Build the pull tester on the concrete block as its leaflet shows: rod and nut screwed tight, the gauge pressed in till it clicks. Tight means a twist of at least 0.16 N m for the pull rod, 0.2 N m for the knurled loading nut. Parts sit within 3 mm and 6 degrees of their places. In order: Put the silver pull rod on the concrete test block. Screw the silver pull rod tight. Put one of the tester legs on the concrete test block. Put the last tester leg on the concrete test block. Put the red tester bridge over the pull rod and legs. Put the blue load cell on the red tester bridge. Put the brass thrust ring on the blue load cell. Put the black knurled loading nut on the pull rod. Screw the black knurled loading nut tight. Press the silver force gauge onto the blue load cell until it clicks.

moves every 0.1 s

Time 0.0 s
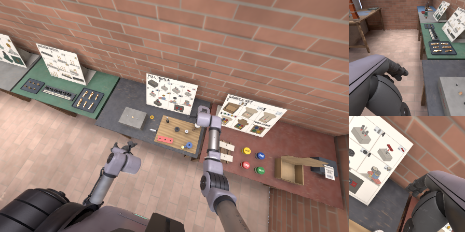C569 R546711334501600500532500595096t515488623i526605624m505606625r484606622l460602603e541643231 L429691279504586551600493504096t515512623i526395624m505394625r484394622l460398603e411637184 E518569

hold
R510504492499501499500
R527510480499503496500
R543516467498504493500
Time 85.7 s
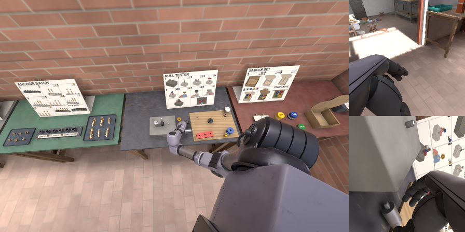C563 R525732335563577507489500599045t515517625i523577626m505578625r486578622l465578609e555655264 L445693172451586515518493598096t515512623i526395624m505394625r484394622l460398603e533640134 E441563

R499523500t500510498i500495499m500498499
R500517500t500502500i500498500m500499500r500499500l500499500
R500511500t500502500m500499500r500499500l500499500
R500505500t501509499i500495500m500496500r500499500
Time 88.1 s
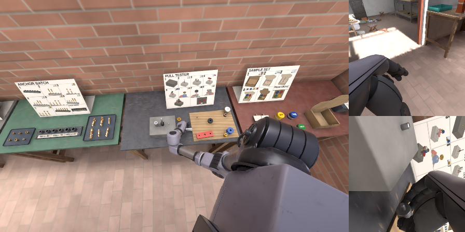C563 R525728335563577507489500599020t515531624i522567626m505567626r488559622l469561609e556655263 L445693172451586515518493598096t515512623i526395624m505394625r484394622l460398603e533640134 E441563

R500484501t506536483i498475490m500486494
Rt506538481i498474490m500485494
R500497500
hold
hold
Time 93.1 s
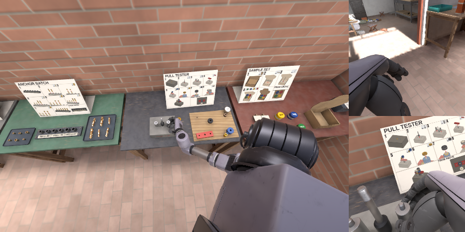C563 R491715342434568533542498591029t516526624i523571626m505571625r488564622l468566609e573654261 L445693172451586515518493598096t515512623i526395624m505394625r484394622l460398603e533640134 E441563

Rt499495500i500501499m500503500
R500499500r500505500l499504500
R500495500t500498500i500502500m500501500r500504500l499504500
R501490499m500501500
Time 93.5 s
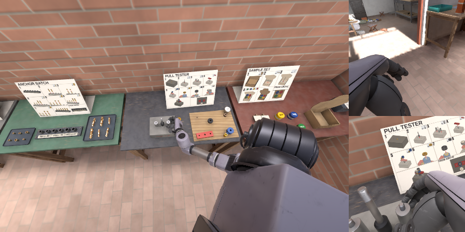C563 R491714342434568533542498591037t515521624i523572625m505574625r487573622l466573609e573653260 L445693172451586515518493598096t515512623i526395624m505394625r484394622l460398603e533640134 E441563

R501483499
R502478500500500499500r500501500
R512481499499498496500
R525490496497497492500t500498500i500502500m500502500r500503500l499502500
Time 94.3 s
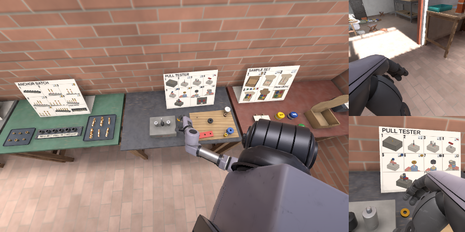C563 R509706338453585524534493594053t515513624i524581625m505581625r486582622l465582609e587649255 L445693172451586515518493598096t515512623i526395624m505394625r484394622l460398603e533640134 E441563

R558510488500485475500l499503500
R558512488500483478500
R557514489496482482500l500501500
R557515490492482484500
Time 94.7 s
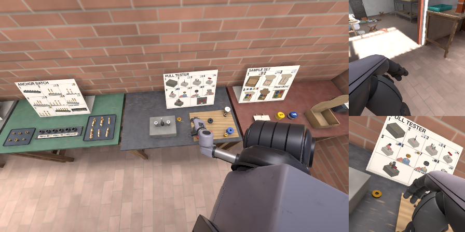C563 R533711333480597516508486599063t515508624i524586625m505586625r486586622l464586609e606639257 L445693172451586515518493598096t515512623i526395624m505394625r484394622l460398603e533640134 E441563

R555517490490484485500
R553519490491486486500
R541518492494492491500
R528515494498496495500
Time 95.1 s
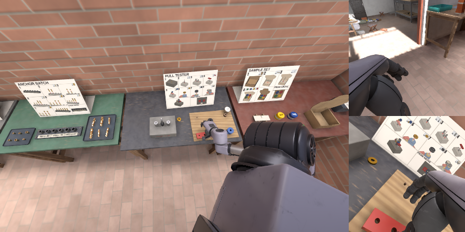C563 R558719328499600500484500599064t515507624i524586625m505586625r486586622l464587609e619628264 L445693172451586515518493598096t515512623i526395624m505394625r484394622l460398603e533640134 E441563

R515511496
R505507498
R501503500
hold
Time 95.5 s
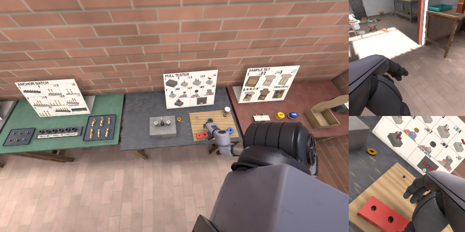C563 R562723327500600500483500598064t515507624i524586625m505586625r486586622l464587609e620627264 L445693172451586515518493598096t515512623i526395624m505394625r484394622l460398603e533640134 E441563

hold
hold
R499506500
R498512500
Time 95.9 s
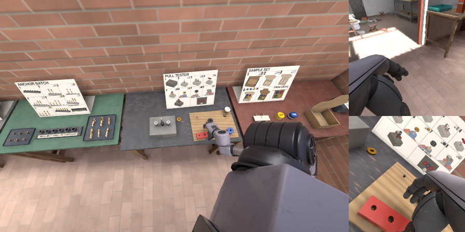C563 R562723327500600500483500599064t515507624i524586625m505586625r486586622l464587609e619628263 L445693172451586515518493598096t515512623i526395624m505394625r484394622l460398603e533640134 E441563

R496519499
R495523500t500504500i500497500m500498500r500498500l500498500
R497524500t500502500i500499500m500499500r500496500l501496500
R498521500t500510500i500495500m500498500
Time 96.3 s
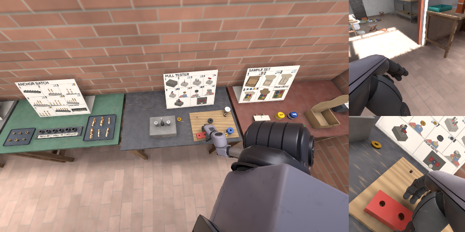C563 R560733327500600500483500599060t515510624i524585625m505585625r486583622l464583609e613633262 L445693172451586515518493598096t515512623i526395624m505394625r484394622l460398603e533640134 E441563

R500515500t500502500i500498500r500499500l500499500
R500509500t500503500i500498500r500499500l500499500
R500504500t500498500i500499500m500497500
hold
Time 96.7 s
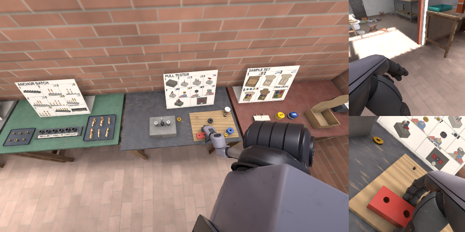C563 R560737327500600500483500599054t515513624i524582625m505583625r486582622l465582609e610636262 L445693172451586515518493598096t515512623i526395624m505394625r484394622l460398603e533640134 E441563

hold
Rt500502500i500498500m500499500r500498500l500498500
Rt500505500i500495500m500496500r500495500l501495500
Rm500495500
Rt500504500i500495500m500495500r500495500l501495500
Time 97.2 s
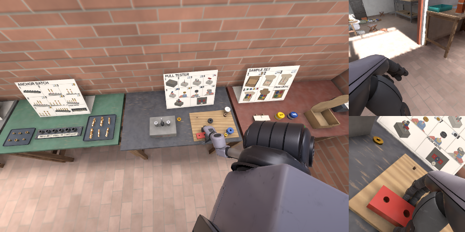C563 R560737327500600500483500599047t515516624i523578625m505579625r486578622l465578609e611636262 L445693172451586515518493598096t515512623i526395624m505394625r484394622l460398603e533640134 E441563

Rt500504500i500495500m500495500r500495500l501495500
Rm500495500r500495500l501495500
Rt500503500i500501500m500495500r500495500l501495500
Rt500506500i500497500m500499500r500499500
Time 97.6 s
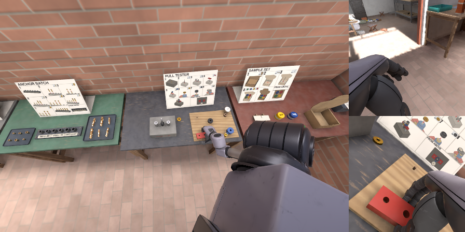C563 R560737327500600500483500599041t515518624i523575625m505574626r487574622l467572609e611636262 L445693172451586515518493598096t515512623i526395624m505394625r484394622l460398603e533640134 E441563

Rt502523495i499489498m500495498r500497499
Rt503538487i498480495m500491496r500495499
Rt504542484i498479494m500489496r500494499
R500497501t504542483i498476493m500487496l500499500
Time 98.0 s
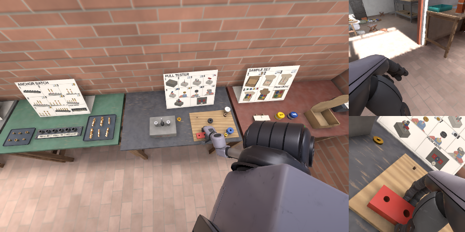C563 R560737327500600500483500599038t515521624i523574625m505574625r487574622l467570609e611636262 L445693172451586515518493598096t515512623i526395624m505394625r484394622l460398603e533640134 E441563

R500494501m500486496r500493498l500498500
R500488501
R500482500
R500475500
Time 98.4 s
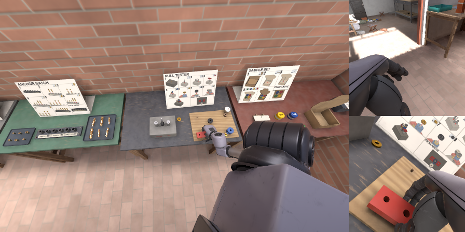C563 R560732327500600500483500599037t515521624i523574625m505574625r487574621l467569609e613634262 L445693172451586515518493598096t515512623i526395624m505394625r484394622l460398603e533640134 E441563

R500473500
R500477500
R500486500
R500493500
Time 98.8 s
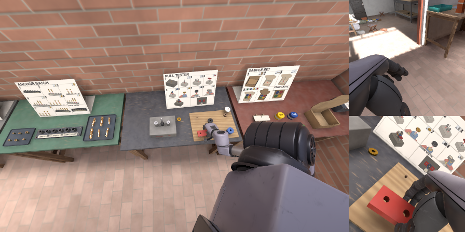C563 R561724327500600500483500599037t515521624i523574625m505574625r487574621l467569609e618629263 L445693172451586515518493598096t515512623i526395624m505394625r484394622l460398603e533640134 E441563

hold
hold
hold
R499493500
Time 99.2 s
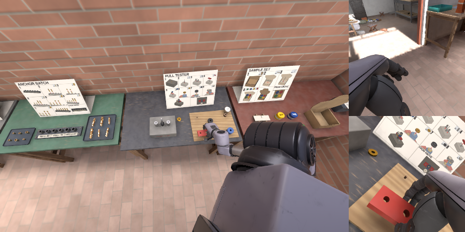C563 R560723327500600500483500599037t515521624i523574625m505574625r487574621l467569609e619628263 L445693172451586515518493598096t515512623i526395624m505394625r484394622l460398603e533640134 E441563

R497485501
R490474503500501501500
R481465505
R468461507500501500500
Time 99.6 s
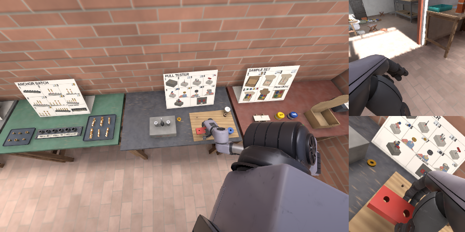C563 R555711328499600500484500599037t515521624i523574625m505574625r487574621l467569609e621626265 L445693172451586515518493598096t515512623i526395624m505394625r484394622l460398603e533640134 E441563

R457460508
R448464509499501500500
R445469510499502500500
R443473511
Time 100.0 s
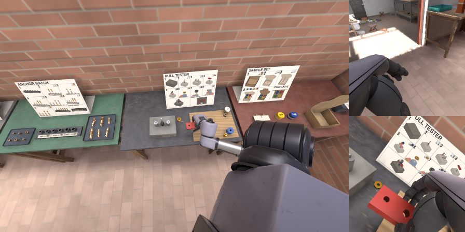C563 R534698332500600499486501599037t515521624i523574625m505574625r487574621l467569609e610636265 L445693172451586515518493598096t515512623i526395624m505394625r484394622l460398603e533640134 E441563

R441475511500502500500
R442479511
R440481512500501501500
R439484512500501501500
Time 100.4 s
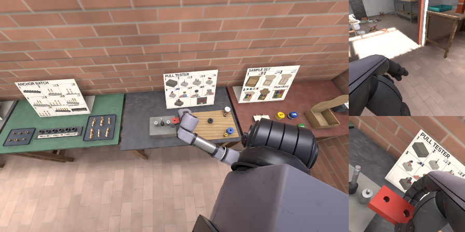C563 R510689337499600499488501599037t515521624i523574625m505574625r487574621l467569609e582651263 L445693172451586515518493598096t515512623i526395624m505394625r484394622l460398603e533640134 E441563

R440485512
R439489511500501500500
R442492511
R453497508500501500500
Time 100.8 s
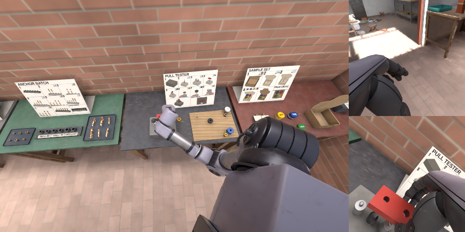C563 R486685341499600498489502599037t515521624i523574625m505574625r487574621l467569609e552655265 L445693172451586515518493598096t515512623i526395624m505394625r484394622l460398603e533640134 E441563

R468501506
R483504503
R494504502
hold
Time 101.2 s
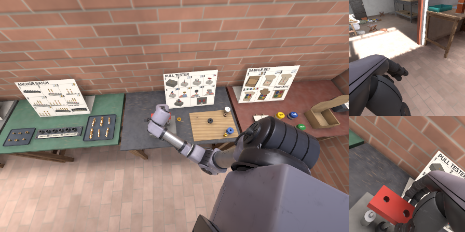C563 R479687342499600498490502599037t515521624i523574625m505574625r487574621l467569609e543654267 L445693172451586515518493598096t515512623i526395624m505394625r484394622l460398603e533640134 E441563

R500500500
hold
hold
R500505499501500500500
R499510498
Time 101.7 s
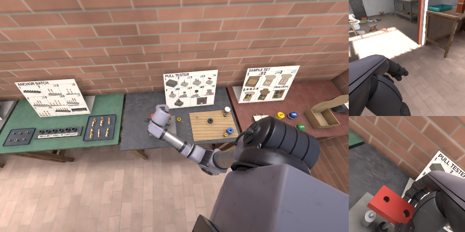C563 R479688342499600499490501599037t515521624i523574625m505574625r487574621l467569609e543654266 L445693172451586515518493598096t515512623i526395624m505394625r484394622l460398603e533640134 E441563

R499511498501500500500t505541483r500494499
R500507500
R500506501
R500505500
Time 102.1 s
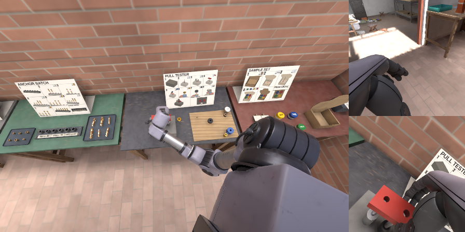C563 R479691342499600500490500599037t515521624i523574625m505574625r487574622l467569609e544654266 L445693172451586515518493598096t515512623i526395624m505394625r484394622l460398603e533640134 E441563

R500505500
R500505500
hold
R500501500
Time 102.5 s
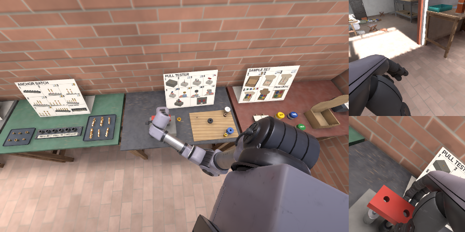C563 R479694342499600500490500599037t515521624i523574625m505574625r487574622l467569609e544654265 L445693172451586515518493598096t515512623i526395624m505394625r484394622l460398603e533640134 E441563

hold
hold
R500506500
R500513500
R500516500
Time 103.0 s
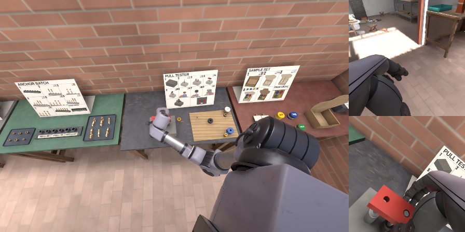C563 R479697342499600500490500599037t515521624i523574625m505574625r487574622l467569609e545655265 L445693172451586515518493598096t515512623i526395624m505394625r484394622l460398603e533640134 E441563

R500516501
R500516501
R500516500
R500512500
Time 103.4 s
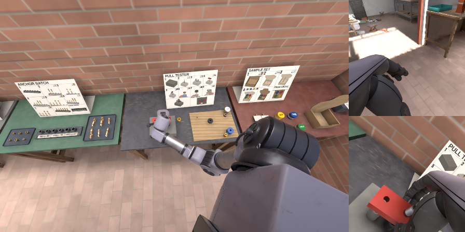C563 R479703342499600500490500599037t515521624i523574625m505574625r487574622l467569609e545655266 L445693172451586515518493598096t515512623i526395624m505394625r484394622l460398603e533640134 E441563

R499509500
R500507500
R500506500
R500505500
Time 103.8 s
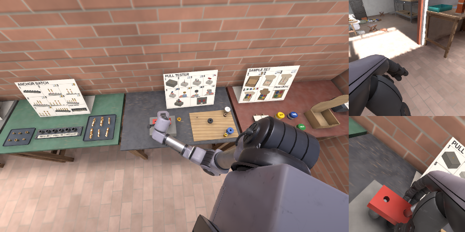C563 R479707342499600500490500599037t515521624i523574625m505574625r487574622l467569609e546655266 L445693172451586515518493598096t515512623i526395624m505394625r484394622l460398603e533640134 E441563

R500504501
R499502501
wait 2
Rt503532490i499482496m500490498r500496499
Rt501511498i500494499m500497499r500498500
Rt500499500i500501500m500501500r500501500
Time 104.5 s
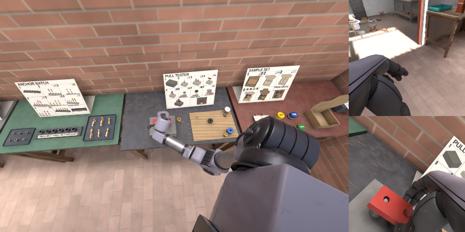C563 R479708342499600500490500599038t515521624i523574625m505574625r487574622l467569609e545655266 L445693172451586515518493598096t515512623i526395624m505394625r484394622l460398603e533640134 E441563

Rl500501500
Ri500501500m500501500r500501500l500502500
Rt500500499m500501500r500501500
Rt500498500i500503500m500503500r500503500l499504500
Rt500493500i501507500m500506500r499506500l498508500
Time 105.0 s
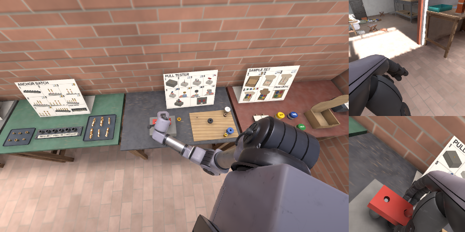C563 R479708342499600500490500599043t515518624i523577625m505577625r487576622l467571609e545655266 L445693172451586515518493598096t515512623i526395624m505394625r484394622l460398603e533640134 E441563

Rl498509500
Rt500497500i500503500m500502500r500503500
Rt500499500i500501500m500501500r500501500l499504500
R500495500t500498500i500501500m500501500r500502500l499504500
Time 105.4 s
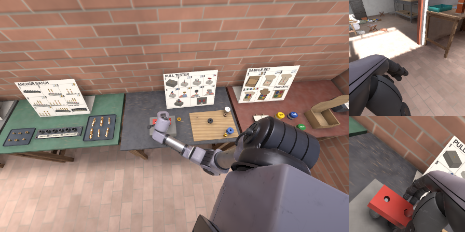C563 R479708342499600500490500599054t515513624i524582625m505581625r486581622l465580609e545655266 L445693172451586515518493598096t515512623i526395624m505394625r484394622l460398603e533640134 E441563

R501489500t500498500i500501500
R502482500t500499500i500499500r500501500
R505478499500500499500t500499500i500501500m500501500r500501500l500501500
R516480499501501499500t500495500i500504500m500505500r500505500l499504500
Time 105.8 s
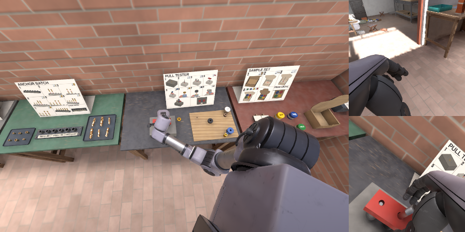C563 R480702342499600500490500599056t515511624i524582625m505582625r486583622l464583610e546655265 L445693172451586515518493598096t515512623i526395624m505394625r484394622l460398603e533640134 E441563

R530486498502502500500t500493500i501507500m500507500r499507500l499506500
R547493496505502501500
R559498495510503504500
R566502494515503507500
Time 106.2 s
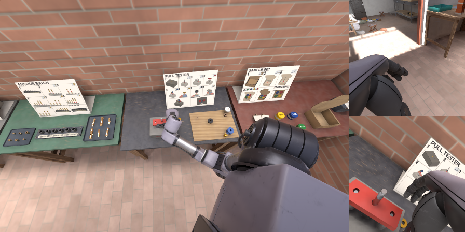C563 R497698341497600508493492599069t515505624i524589625m505589625r485589622l463588610e563655261 L444693172451586515518493598096t515512623i526395624m505394625r484394622l460398603e533640134 E441563

R567505493517503508500
R566506493516502507500
R566508494513503505500
R564509495507503500500
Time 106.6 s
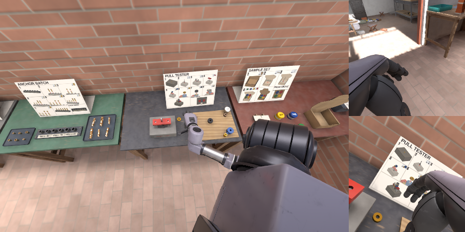C563 R524699339489595529499470595070t515504624i524589625m505589625r485589622l463587610e595645256 L445693172451586515518493598096t515512623i526395624m505394625r484394622l460398603e533640134 E441563

R563510496503504496500
R564511496501505493500
R562511497500505492500
R564512497498506490500
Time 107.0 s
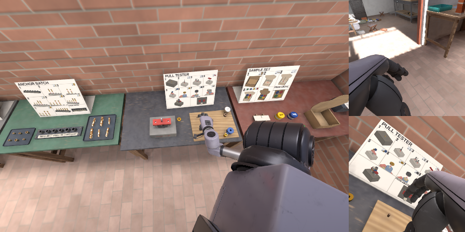C563 R550704337498595532502468595070t515504624i524589625m505589625r485589622l463587610e614633259 L445693172451586515518493598096t515512623i526395624m505394625r484394622l460398603e533640134 E441563

R562511498494507488500
R560512499487509484500
R560513500481510481500
R560515500480510480500
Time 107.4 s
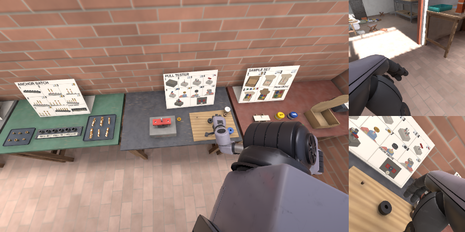C563 R576709336520597516508482598070t515504624i524589625m505589625r485589622l463587610e623623268 L445693172451586515518493598096t515512623i526395624m505394625r484394622l460398603e533640134 E441563

R561516499482509482500
R559517497487508487500
R558518497492506490500
R550517497496503494500
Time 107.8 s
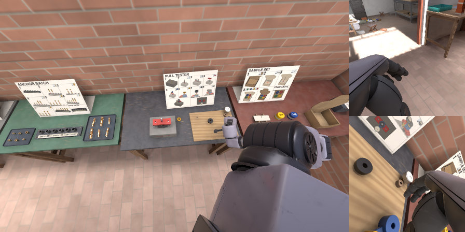C563 R602716335540592494517499599070t515504624i524589625m505589625r485589622l463587610e627617276 L445693172451586516518493598096t515512623i526395624m505394625r484394622l460398603e533640134 E441563

R536515498
R520510499
R509507500
hold
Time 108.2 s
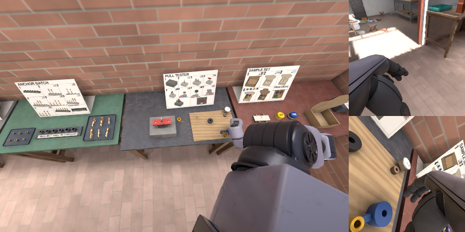C563 R612720334541591493518500598070t515504624i524589625m505589625r485589622l463587610e628615276 L445693172451586515518493598096t515512623i526395624m505394625r484394622l460398603e533640134 E441563

hold
hold
R499506500
R497513500
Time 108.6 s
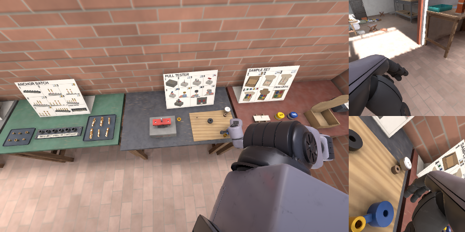C563 R612722334541591493518500598070t515504624i524589625m505589625r485589622l463587610e627616276 L445693172451586515518493598096t515512623i526395624m505394625r484394622l460398603e533640134 E441563

R495521500
R495525500t500504500i500498500m500498500r500498500l500499500
R497526500t500502500i500499500m500499500r500496500l500498500
R498522499t501511500i500495500m500497500
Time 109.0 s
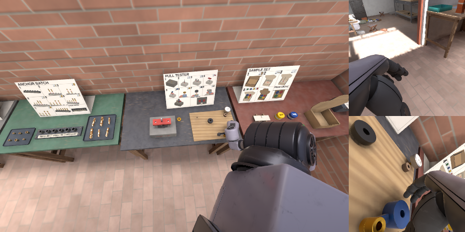C563 R610732334542591493518500598066t515507624i524588625m505588625r486587622l464583611e621626272 L445693172451586515518493598096t515512623i526395624m505394625r484394622l460398603e533640134 E441563

R500516500t500502500i500499500m500499500r500499500l499503499
R500509500500500500500t500503500i500498500m500499500r500499500l499503499
R500504500t500497500i500499500m500498500
Rt500498500
